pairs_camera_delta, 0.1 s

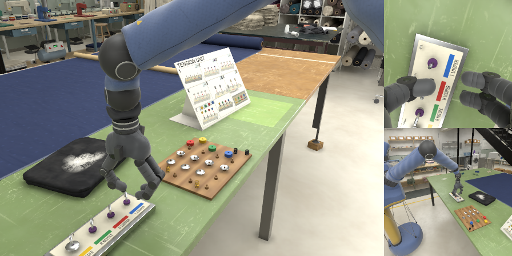R -152 163 794, 0 90 43, 95 14 -29, 33, tips 0 -28 159, 15 27 160, -15 28 160. Base. Camera 1422, 0 -90 -43

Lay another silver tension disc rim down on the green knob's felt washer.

position x=+36 y=-16 z=+36 rotation rx=+0.4 ry=-3.6 rz=-1.7 thumb thumb_x=+0 thumb_y=+0 thumb_z=+0 index index_x=+0 index_y=+0 index_z=+0 middle middle_x=+0 middle_y=+0 middle_z=+0 | base forward=+0 left=+0 turn_left=+0.0
